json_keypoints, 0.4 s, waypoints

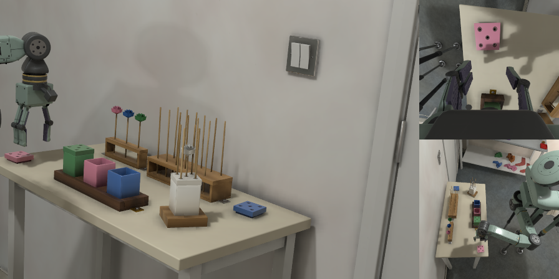R 536 277 79, 0 0 -100, 99 10 0, 70. Base. Camera -317 -1263 520, 68 69 -23, 72 -68 8
{"arm": {"points": [536.3, 277.6, 198.9, 491.3, 272.6, 78.9, 581.2, 281.9, 78.8]}, "base": [0.0, 0.0, 0.000]}

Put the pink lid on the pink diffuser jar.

{"arm": {"points": [527.3, 334.5, 166.8, 482.1, 329.5, 46.9, 572.1, 340.7, 46.7]}, "base": [-0.2, 0.1, 0.000]}
